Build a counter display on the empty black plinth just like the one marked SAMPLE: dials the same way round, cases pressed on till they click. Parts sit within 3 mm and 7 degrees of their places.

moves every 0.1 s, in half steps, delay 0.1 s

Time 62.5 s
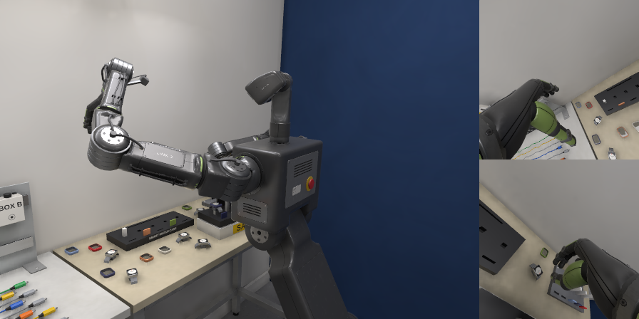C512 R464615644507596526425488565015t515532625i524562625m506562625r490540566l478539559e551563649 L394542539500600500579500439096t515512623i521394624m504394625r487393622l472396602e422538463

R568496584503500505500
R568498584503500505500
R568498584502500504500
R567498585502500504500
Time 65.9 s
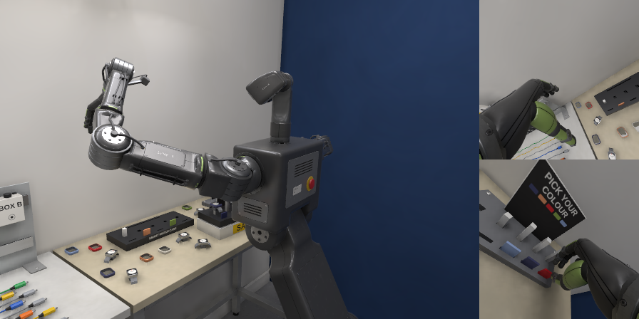C512 R516640711496595531426476563015t515532625i524562625m506562625r490540566l478539559e594568643 L394542540500600500579500439096t515512623i521394624m504394625r487393622l472396602e422538463

R503514496502492499500
R503520496500492500500
R500520496500496500500e488500506
R500518496
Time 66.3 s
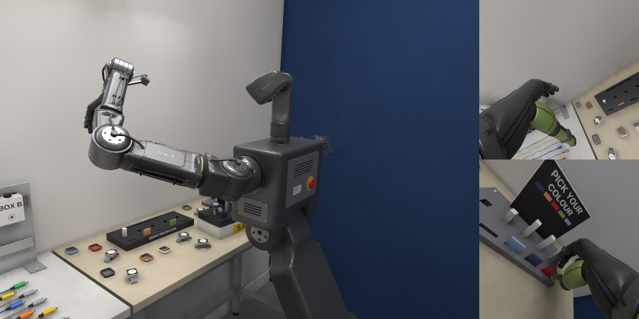C512 R516644711495595531423476559015t515532625i524562625m506562625r490540566l478539559e593569643 L394542540500600500579500439096t515512623i521394624m504394625r487393622l472396602e422538463

R499512498
R503512496
R501508497
hold
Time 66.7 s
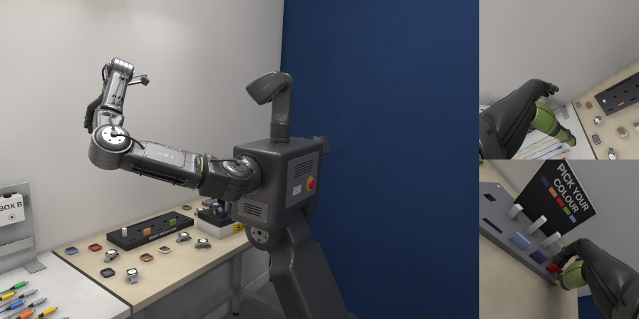C512 R516648711495595531423476559015t515532625i524562625m506562625r490540566l478539559e592570644 L394542540500600500579500439096t515512623i521394624m504394625r487393622l472396602e422538463

hold
hold
Rt500506500i500495500m500495500
hold
Rt500506500i500494500m500495500
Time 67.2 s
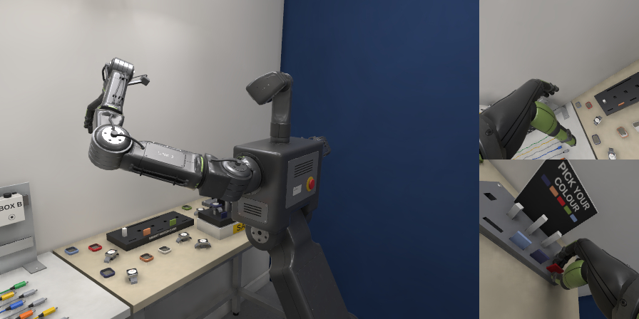C512 R516648711495595532423476559008t515536625i524558626m506558626r490540566l478539559e592570644 L394542540500600500579500439096t515512623i521394624m504394625r487393622l472396602e422538463

Rt500505500i500494500m500495500
Rt500505500i500494500m500495500
Rt500502499i500498499m500499499
Rt501507497i499497498m500498498r500500499
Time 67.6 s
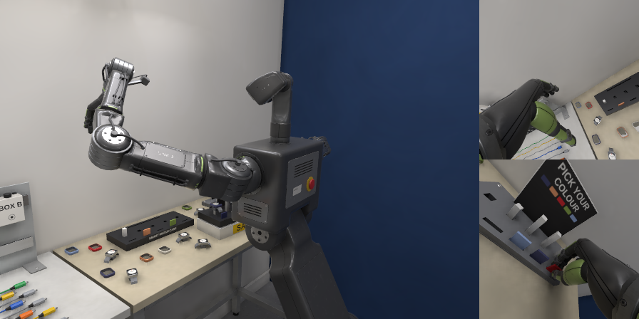C512 R516647711495595532423476559002t515537625i524554626m507555626r490540566l478539559e592570644 L394542539500600500579500439096t515512623i521394624m504394625r487393622l472396602e422538463

Rt501511496i498496498m499496498r500500497l501500498
Rt501512496i498495498m499495498
Rr500500497l501501497
Rr500500497
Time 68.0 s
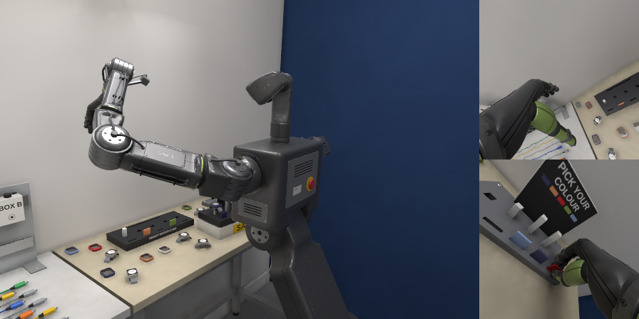C512 R516648711495595531423476559001t515539624i523554625m506555625r490540563l479540557e592570644 L394542540500600500579500439096t515512623i521394624m504394625r487393622l472396602e422538463

Rl501500498
Rr500500497l500500498
R501492497
R501480497r500501497l500500498
R501464497
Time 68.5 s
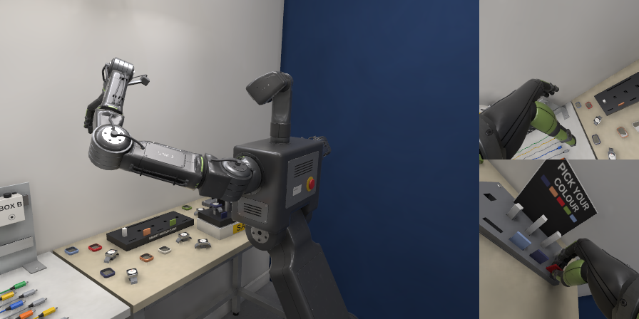C512 R516646711495595532423476559001t514539624i523554625m506555625r490540559l479540554e592569644 L394542540500600500579500439096t515512623i521394624m504394625r487393622l472396602e422538463

R499446498r500501498l500501498
R497426495
R490408489
R482402482499500498500r500501499l500501499
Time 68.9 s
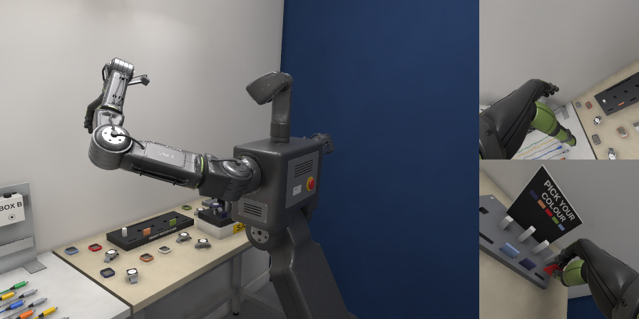C512 R515632710495595532423476559001t514539624i523554625m506555625r490541557l478541552e596565642 L394542540500600500579500439096t515512623i521394624m504394625r487393622l472396602e422538463

R474408475
R466418468499502498500
R458428463r499501499
R448440457
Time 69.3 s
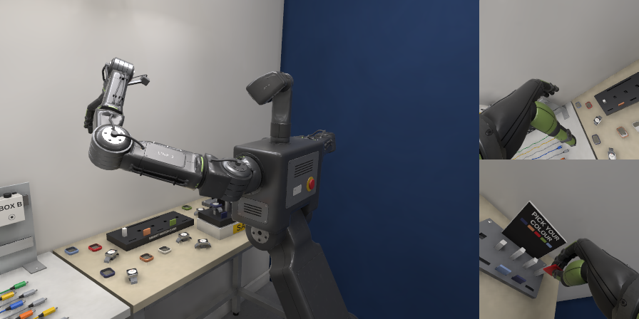C512 R507613703496595531423477560001t514539624i523554625m506555625r490542556l478542551e597563642 L394542540500600500579500439096t515512623i521394624m504394625r487393622l472396602e422538463

R439450448501500497500
R431460441
R424470436499500498500
R418480430499502498500e432484522
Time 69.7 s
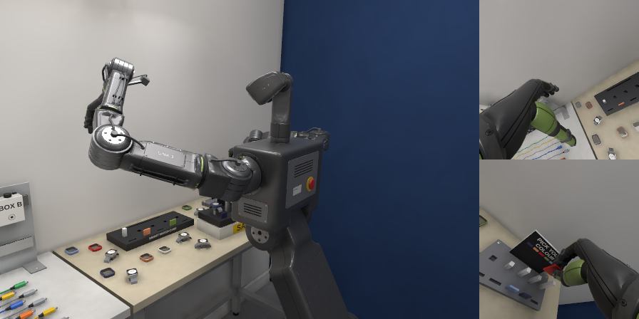C512 R493606693497595531423478560001t514539624i523554625m506555625r489542556l478542551e588562645 L394542540500600500579500439096t515512623i521394624m504394625r487393622l472396602e422538463

R415488427499502498500e422488523
R414494425499500498500e415494519
R416500422498500496500e415492515
R421498417e411494510
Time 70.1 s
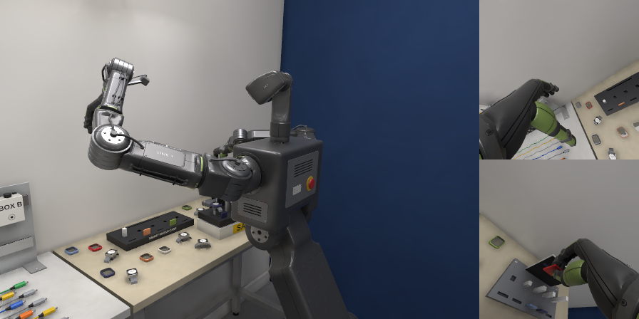C512 R475605677499595530423480561001t514539624i523554625m506555625r489542556l478542551e571559649 L394542539500600500579500439096t515512623i521394624m504394625r487393622l472396602e422538463

R424496415501502497500e408496505
R425498413e402494499
R429498411499502498500
R432496409
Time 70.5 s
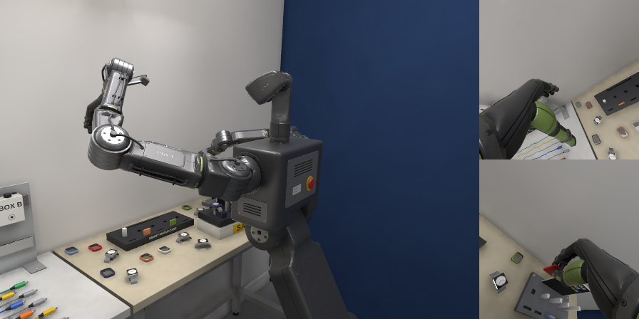C512 R458605659501595530424481562001t514539624i523554625m506555625r489542556l478542551e551558649 L394542539500600500579500439096t515512623i521394624m504394625r487393622l472396602e422538463

R436498407498500496500
R441498404
R444498401499502498500
R447498399499502498500
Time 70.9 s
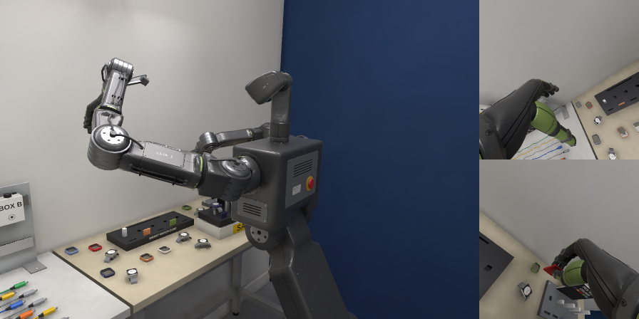C512 R445605638503596529424483563001t514539624i523554625m506555625r489542556l478542551e531557644 L394542539500600500579500439096t515512623i521394624m504394625r487393622l472396602e422538463

R452498399
R455502400499500498500
R458506402
R460514406499502498500
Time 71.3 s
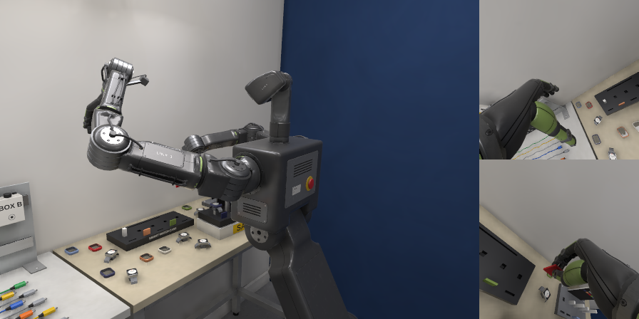C512 R434605617505596529424485563001t514539624i523554625m506555625r489542556l478542551e513557633 L393542539500600500579500439096t515512623i521394624m504394625r487393622l472396602e422538463

R463524411
R467536418499500498500
R472546429
R476558440
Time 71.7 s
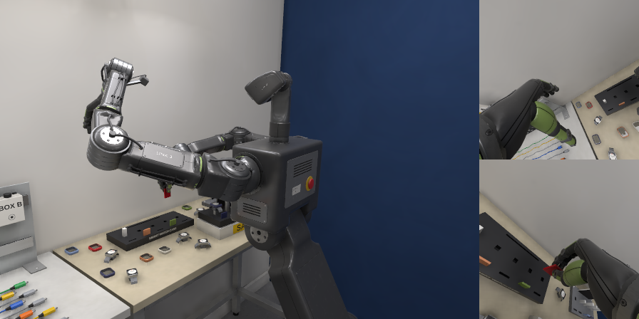C512 R426613599506596528425486564001t514539624i523554625m506555625r489542556l478542551e500561621 L393542539500600500579500439096t515512623i521394624m504394625r487393622l472396602e422538463

R480570452500500500500
R486576464e474550459
R492574477498500501500e487566471
R498564488e496568479
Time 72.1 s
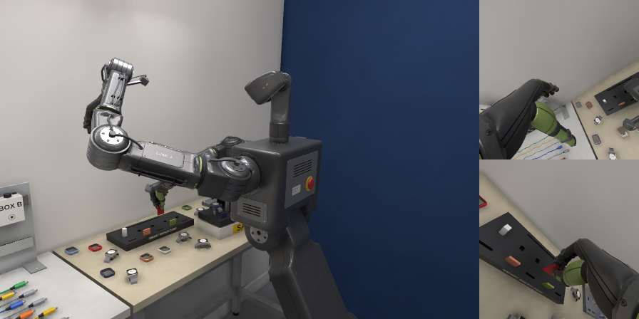C512 R422629591507596528425486564001t514539624i523554625m506555625r489542556l478542551e494572612 L393542539500600500579500439096t515512623i521394624m504394625r487393622l472396602e422538463

R500550496e499550485
R502536499500500500500e501538488
R503524501e503530492
R504512500e501522493
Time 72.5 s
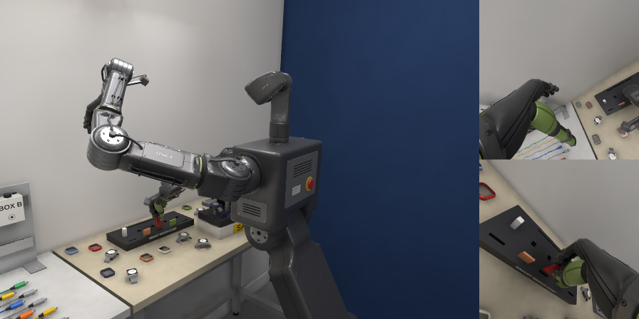C512 R422638590507596528425487564001t514539624i523554625m506555625r489542556l478542551e495581610 L393542539500600500579500439096t515512623i521394624m504394625r487393622l472396602e422538463

hold
R503498501
hold
R503498501
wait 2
R505498502
hold
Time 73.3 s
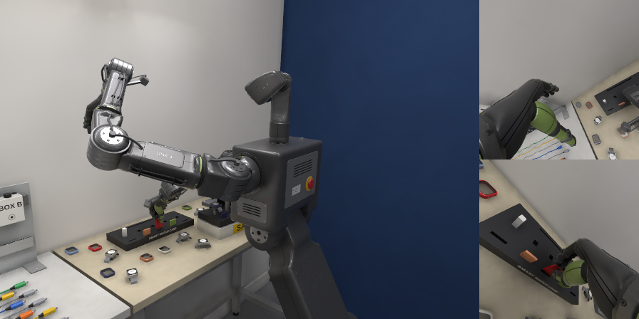C512 R422639590507596528425487564001t514539624i523554625m506555625r489542556l478542551e495582610 L393542539500600500579500439096t515512623i521394624m504394625r487393622l472396602e422538463

hold
R503498501
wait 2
Rt500510496m500495497r500501500
hold
